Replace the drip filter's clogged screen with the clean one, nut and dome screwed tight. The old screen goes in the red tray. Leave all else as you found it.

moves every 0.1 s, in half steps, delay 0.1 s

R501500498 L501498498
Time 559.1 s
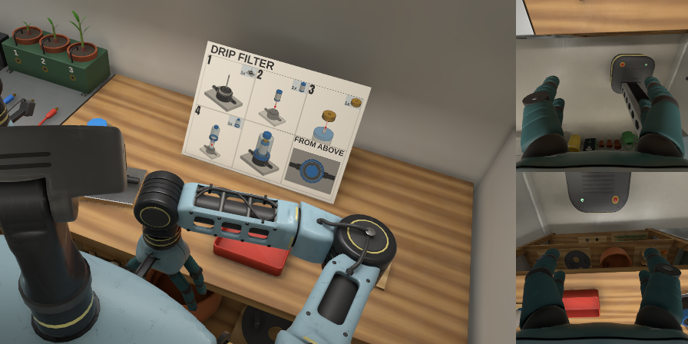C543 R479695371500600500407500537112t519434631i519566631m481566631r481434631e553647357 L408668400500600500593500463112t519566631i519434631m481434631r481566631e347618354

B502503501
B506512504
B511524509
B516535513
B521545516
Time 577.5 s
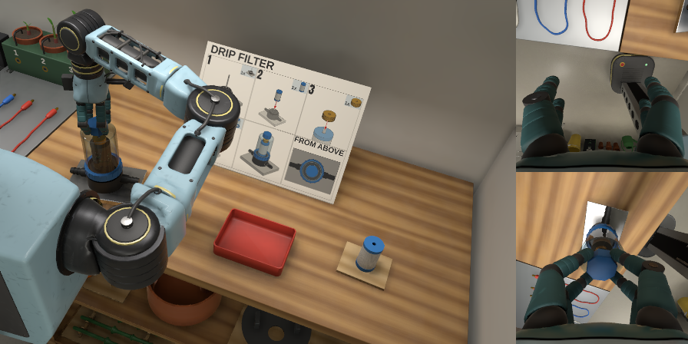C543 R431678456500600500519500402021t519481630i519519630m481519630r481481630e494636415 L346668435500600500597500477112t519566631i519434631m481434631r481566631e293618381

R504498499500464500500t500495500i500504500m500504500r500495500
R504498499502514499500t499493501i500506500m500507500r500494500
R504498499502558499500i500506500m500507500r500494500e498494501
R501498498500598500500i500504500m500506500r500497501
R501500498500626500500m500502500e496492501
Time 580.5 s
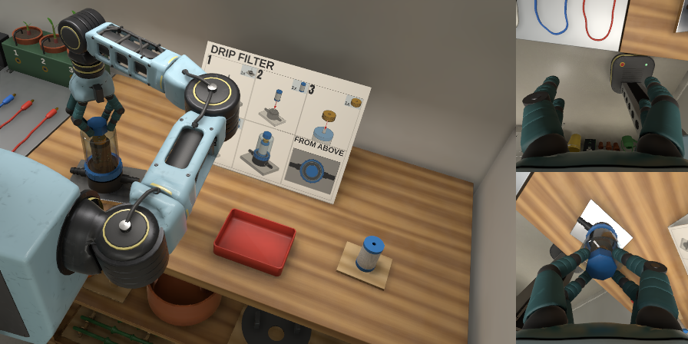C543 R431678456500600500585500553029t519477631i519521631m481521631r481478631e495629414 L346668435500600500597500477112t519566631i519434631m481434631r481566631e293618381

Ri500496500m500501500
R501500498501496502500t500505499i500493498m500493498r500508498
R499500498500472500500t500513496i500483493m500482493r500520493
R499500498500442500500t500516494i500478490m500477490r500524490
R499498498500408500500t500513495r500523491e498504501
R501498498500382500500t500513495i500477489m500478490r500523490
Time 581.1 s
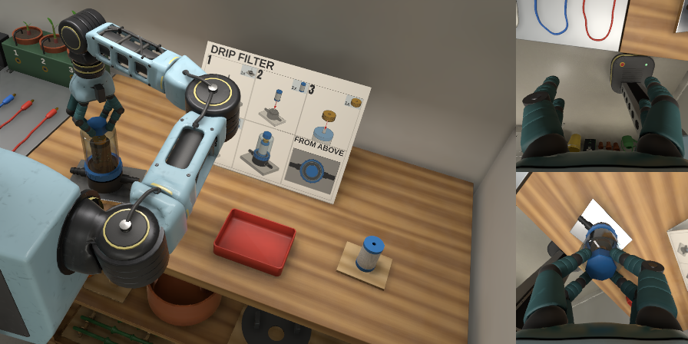C543 R431678456500600500581500558023t519479630i519518631m481518630r481479631e495630414 L346668435500600500597500477112t519566631i519434631m481434631r481566631e293618381

R501498498501366502500t499515495i500474488m500475489r500526489
R501498498500358500500t499517493i500472485m500472486r500529486
R501496498500356500500t499518493i500470484m500471485r500530485e497508503
R501498498500354500500
R503496497500354500500
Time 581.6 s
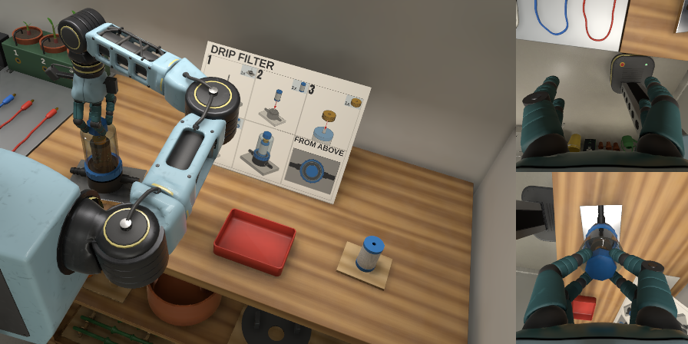C543 R431678457500600500504500600021t519480630i519517630m481517630r481480630e494631414 L346668435500600500597500477112t519566631i519434631m481434631r481566631e293618381

R503496497500354500500
R503496497500356500500e500504500
R503496497500356500500
R503496497500356500500
R506496498500356500500
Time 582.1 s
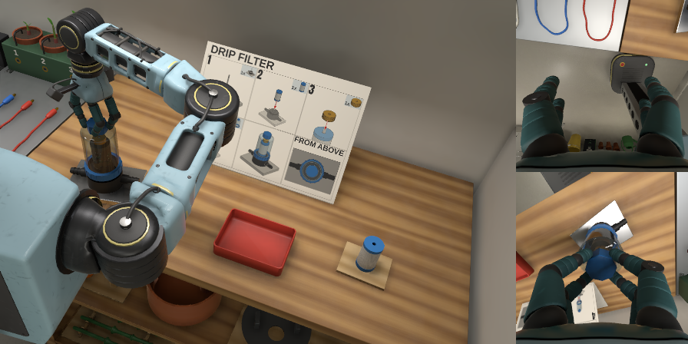C543 R431678457500600500419500558021t519480630i519517630m481517630r481480630e494633415 L346668435500600500597500477112t519566631i519434631m481434631r481566631e293618381

R506496498500356500500e500502500
R506496498500354500500
R506496498500354500500t499517493i500471485
R506496500499354498500
R504496501501356498500
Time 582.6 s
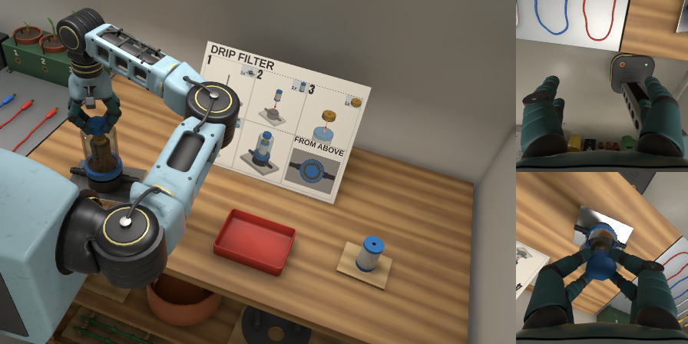C543 R431678456500600500407500464021t519480630i519517630m481517630r481480630e494634415 L346668435500600500597500477112t519566631i519434631m481434631r481566631e293618381

R504496501502356499500e498500501
R504496501502356499500
R504496501500356500500
R504496501502356499500
R504496501502358499500t500513495i500477489m500478490r500523490
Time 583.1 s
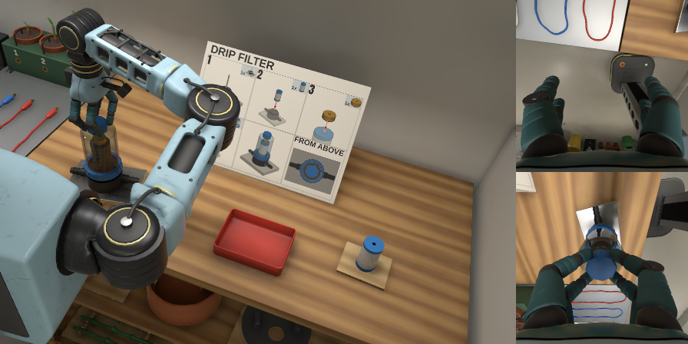C543 R431678456500600500478500402021t519481630i519517630m481517630r481480630e494635415 L346668435500600500597500477112t519566631i519434631m481434631r481566631e293618381

R504496501502370499500t500504499i500492498m500492498r500508498e500500500
R502496501502390499500t500499500i500501500m500501500r500499500
R502498501500426500500t500497500i500503500m500503500r500497500
R502498501500464500500t500495500i500504500m500504500r500495500
R502498501500512500500
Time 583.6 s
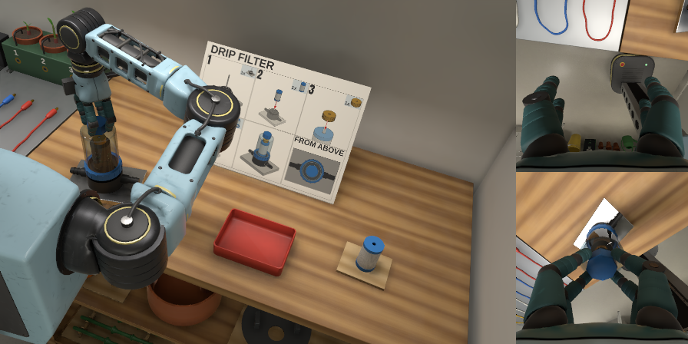C543 R431677456500600500557500418026t519479630i519520631m481520631r481479631e494636415 L346668435500600500597500477112t519566631i519434631m481434631r481566631e293618381

R504498499502554499500t500499500
R504500499502592499500r500499500
R503500497500618500500m500500499e498494501
R501500498500632500500
R499498498500640500500
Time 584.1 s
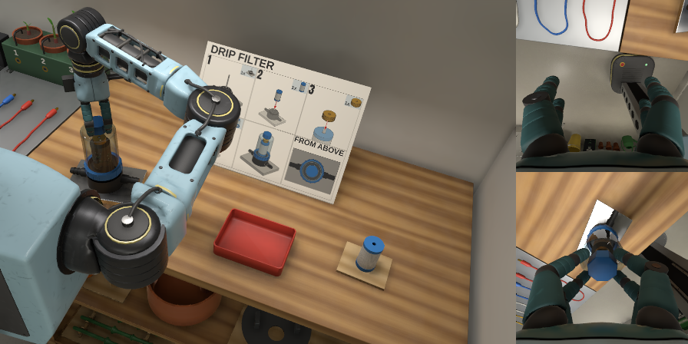C543 R431677457500600500535500406031t519476630i519523631m481524631r481475631e494636415 L346668435500600500597500477112t519566631i519434631m481434631r481566631e293618381

R499498498500642500500m500498499e499490498
R501498498500642500500
R501498498500642500500m500499500
R501498498500642500500i500500499
R501500498500644500500
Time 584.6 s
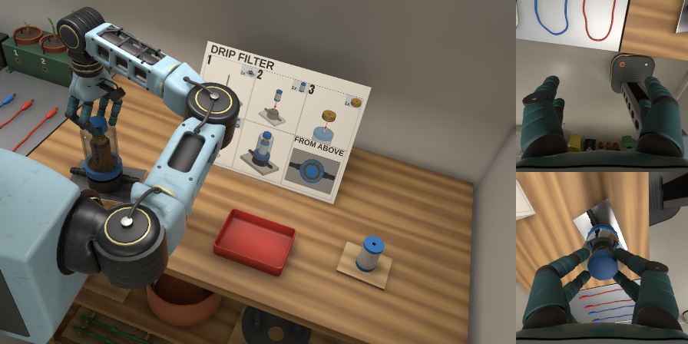C543 R431677456501600500437500423031t519476630i519523631m481523630r481475631e494634415 L346668435500600500597500477112t519566631i519434631m481434631r481566631e293618381

R501500498500644500500e503492497
R501500498501644502500
R501498498501642502500
R501498498500642500500
R501498498500642500500e501492498
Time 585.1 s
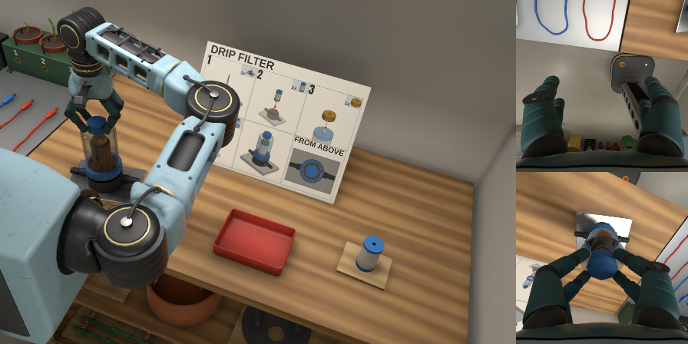C543 R431677456500600499400500509031t519476630i519523630m481523630r481475631e494633415 L346668435500600500597500477112t519566631i519434631m481434631r481566631e293618381

R501500498500644500500i500502501m500502501
R503500497500644500500t500499501
R503498497500644500500t499498501i500503501m500503501r500499500e501490498
R503498497500642500500t499498501
R501498498500642500500t499498500i500502500m500502500r500498500
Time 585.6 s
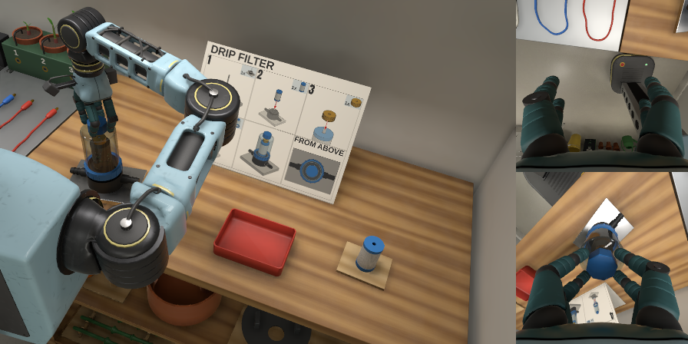C543 R431677456500600499451501587034t519475631i519525631m481525631r481475631e494632415 L346668435500600500597500477112t519566631i519434631m481434631r481566631e293618381

R501498498500642500500e501488498
R501500498500642500500t500499500
R501500498502644499500m500501500
R501500498502644499500
R501498498502640499500t500504500i500495500m500495500r500504500e501484496
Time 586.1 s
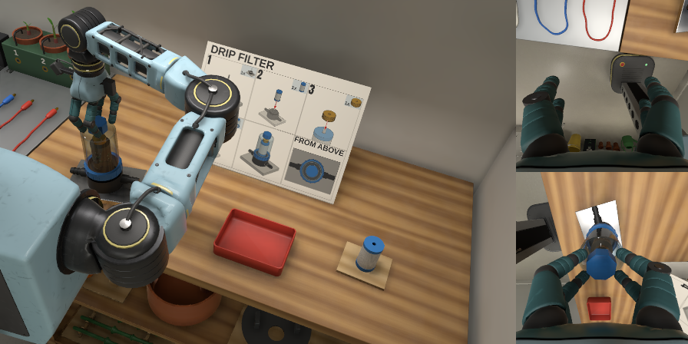C543 R431677456500600499544501590038t518473631i519527631m481527631r481473631e494630414 L346668435500600500597500477112t519566631i519434631m481434631r481566631e293618381

R501498498501628502500m500495500
R501498498501608502500t500504500m500495500r500504500
R501498498500574500500t500504500i500495500m500495500r500504500
Rt500504500i500495500m500495500r500504500
Rt500499500m500500501r500499500
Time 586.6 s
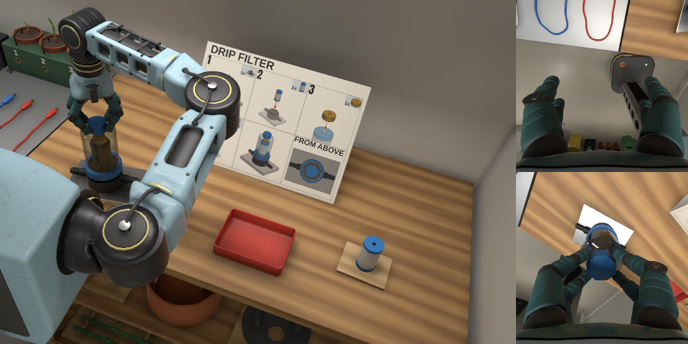C543 R431677456499600500596501529028t518478631i519522631m481522631r481477631e495628414 L346668435500600500597500477112t519566631i519434631m481434631r481566631e293618381

Rt500501500i500499500m500498500r500501500
Rt500509497i500488496m500486495r500513496
Rt500517494i500477490m500475489r500525490
Rt500521491i500470485m500469484r500532485
hold
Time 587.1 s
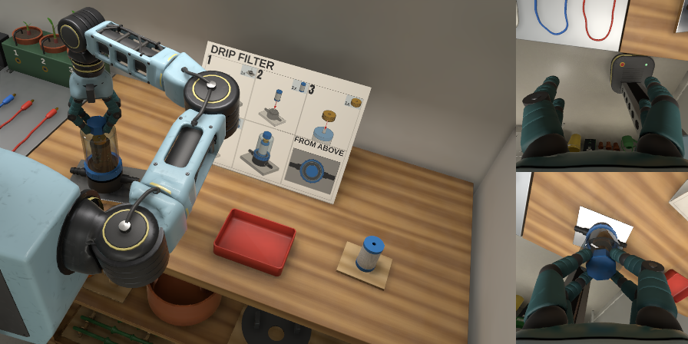C543 R431677456500600500597500522021t519481630i519518630m481518631r481480630e494628414 L346668435500600500597500477112t519566631i519434631m481434631r481566631e293618381

R501498498501484502500
R501498498501458502500
R501498498501422502500
R501498498502392499500
R501498498502370499500e499508502
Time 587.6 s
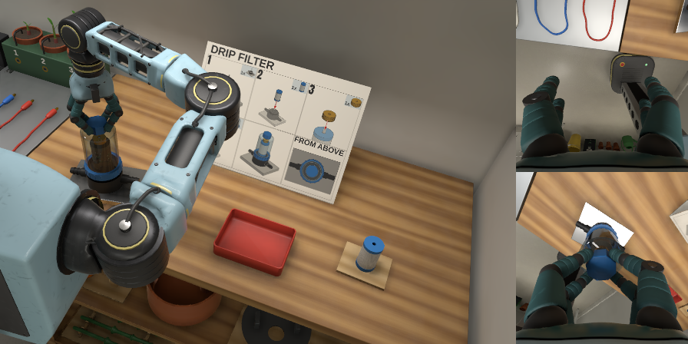C543 R431677456500600500589501546020t519481630i519517630m481518630r481480630e495628414 L346668435500600500597500477112t519566631i519434631m481434631r481566631e293618381

R501498498500360500500
R501498498500354500500
R501498498500354500500
R501498498500352500500e500508500
R503498497500354500500
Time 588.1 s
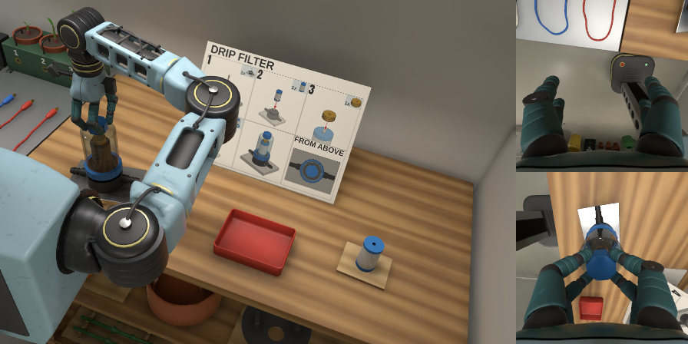C543 R431677456500600500515500599020t519481630i519517630m481518630r481480630e494631414 L346668435500600500597500477112t519566631i519434631m481434631r481566631e293618381

R503498497500352500500
R504498499500354500500
R504498499500352500500e497506503
R504498499500354500500
R504498499500354500500
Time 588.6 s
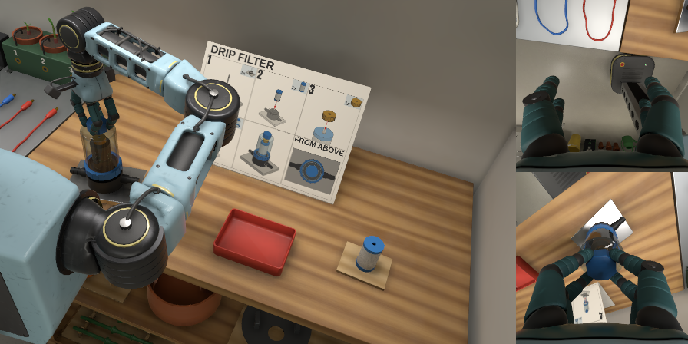C543 R431677456500600500425500566020t519481630i519517630m481518630r481480630e494633415 L346668435500600500597500477112t519566631i519434631m481434631r481566631e293618381

R504498499500354500500
R504498499499352498500e496504501
R504498499499352498500
R504498501499352498500
R504498501500354500500
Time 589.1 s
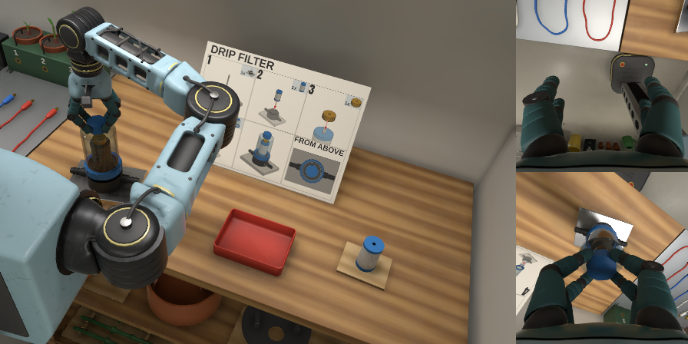C543 R431677456500600500402500482020t519482630i519517630m481518630r481481630e494634415 L346668435500600500597500477112t519566631i519434631m481434631r481566631e293618381

R504498501500354500500t499517493i501471485m501471485r501529485e500504500
R504498501500354500500
R504498501502354499500
R502496501502354499500
R502498501502362499500e498500501
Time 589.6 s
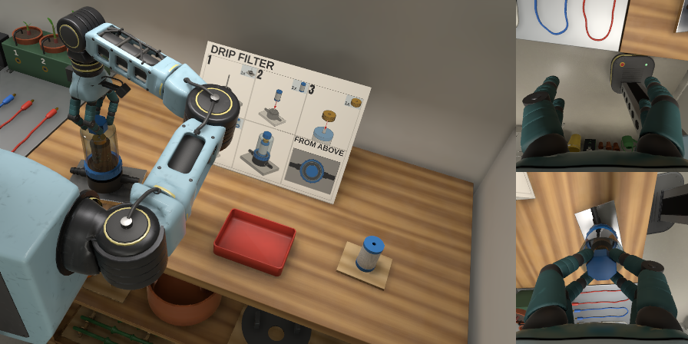C543 R431677456500600500471500404020t519482630i519517630m481518630r481481630e494635415 L346668435500600500597500477112t519566631i519434631m481434631r481566631e293618381

R502498501502376499500
R502494501502406499500
R502488499502442499500
R501486498
hold
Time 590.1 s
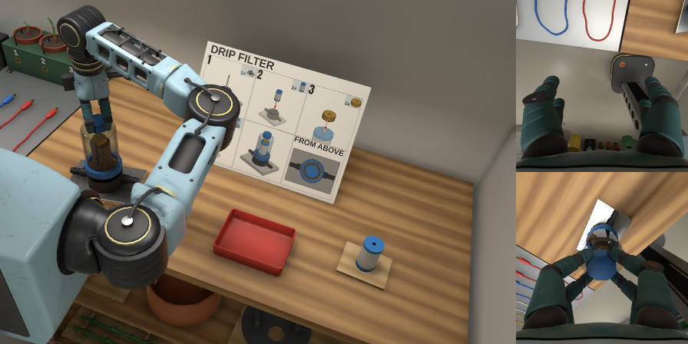C543 R431676457500600500539500408020t519481630i519517630m481518630r481481630e494636415 L346668435500600500597500477112t519566631i519434631m481434631r481566631e293618381

hold
hold
hold
R501486498
R501472498
R501446498
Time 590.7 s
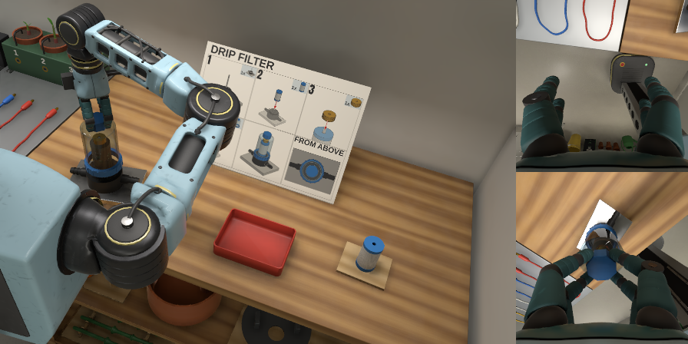C543 R431675457500600501541500409020t519481630i519517630m481518630r481481630e494635415 L346668435500600500597500477112t519566631i519434631m481434631r481566631e293618381

R501422498e488450495
R503396497500502500500e483426490
R508382498500504500500e482410482
R520388497500510500500e492418477
R535406498500518500500t499517494i501471485m501471485r501529486e505428472
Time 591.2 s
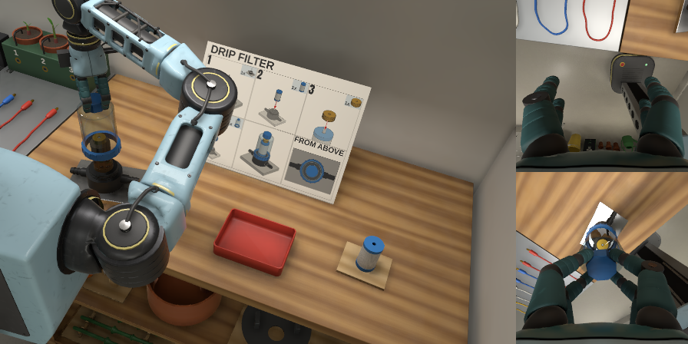C543 R431663457500600501540500409020t519481630i519517630m481518630r481481630e492625414 L346668435500600500597500477112t519566631i519434631m481434631r481566631e293618381

R554436499500530500500i501471484m501471485r501529485e522442469
R569460501500538500500
R579480501500546500500
R585492501500548500500
R585502501500550500500i501471485m501471485r501529485
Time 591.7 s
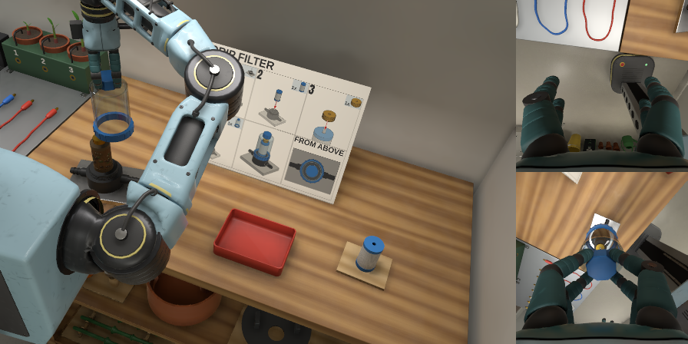C543 R439648457500600500525500403020t519481630i519517630m481518630r481481630e496614408 L346668435500600500597500477112t519566631i519434631m481434631r481566631e293618381

R581510500500550500500i501471484m501471485r501529485
R571524501500552500500i501471484m501471485r501529485
R560538500500552500500i501471484m501471485r501529485e544514479
R548556499500552500500i501471484m501471485r501529485e539518483
R537568498500550500500i501471484m501471485r501529485e534520486
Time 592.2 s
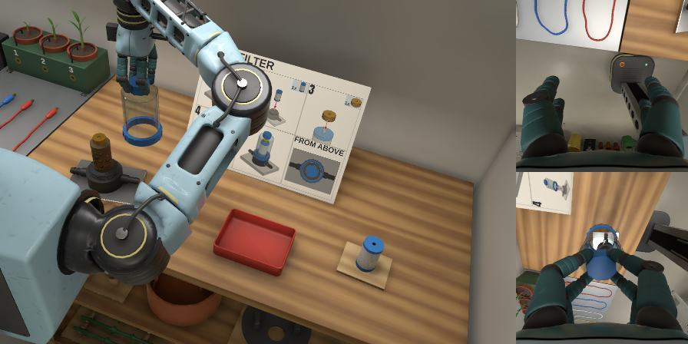C543 R456650457500600500487500401020t519481630i519517630m481518630r481481630e507617404 L346668435500600500597500477112t519566631i519434631m481434631r481566631e293618381

R531576498500550500500i501471484m501471485r501529485
R527580499500550500500i501471484m501471485r501529485
R527582499500550500500i501471484m501471485r501529485
R527582499500550500500i501471484m501471485r501529485
R527584499500550500500i501471484m501471485r501529485
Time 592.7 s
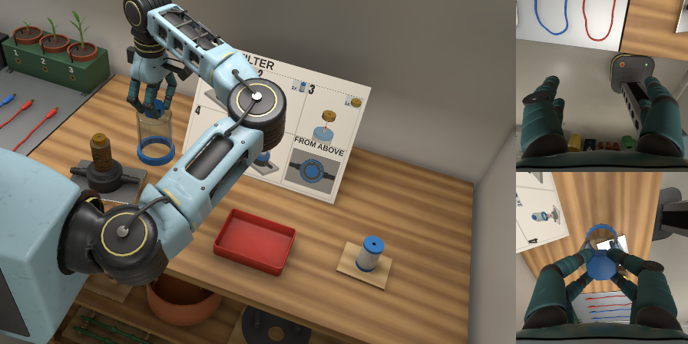C543 R462664458500600500457500410020t519481630i519517630m481518630r481481630e513622401 L346668435500600500597500477112t519566631i519434631m481434631r481566631e293618381

R527582499500550500500i501471484m501471485r501529485
R522578498500544500500i501471484m501471485r501530485
R520570497500538500500i501471484m501471485r501530485
R513562496500528500500i501471484m501471485r501529485
R510554497500518500500i501471485m502471485r502529485
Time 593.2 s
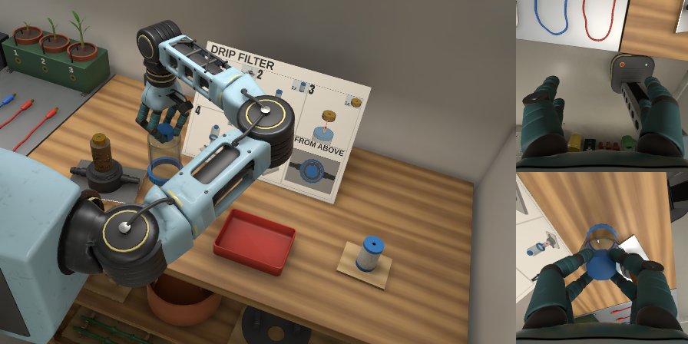C543 R467681458500600500428500430020t519481630i519517630m481518630r481481630e517629400 L346668435500600500597500477112t519566631i519434631m481434631r481566631e293618381

R506544498i502471485m502471485r502530485
R503534497500504500500i502471484m502471485r502530485
R501524498i502471484m502471485r502530485
R501516498t499513496i501478490m501477490r501523490
R501510498t500504498i500492497m500492497r500508497
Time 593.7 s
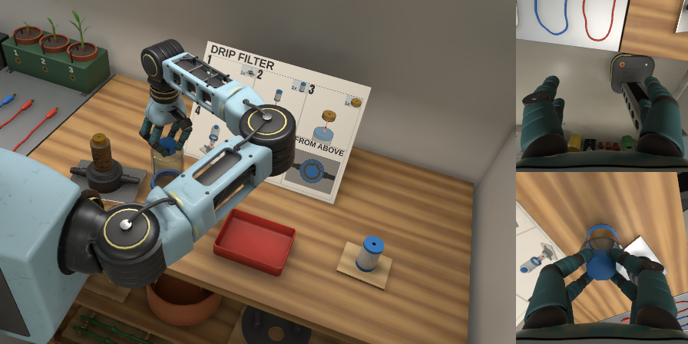C543 R468691458501600500423500436020t519481630i519517630m481518630r481481630e518633400 L346668435500600500597500477112t519566631i519434631m481434631r481566631e293618381

Rt500499500i500501500m500501500r500499500
Rt500497500i500503500m500503500r500497500
Rt500496500i500505500m500505500r500496500
Rt500489500i500512500m500512500r500490500
Rt500488500i500514500m500513500r500489500
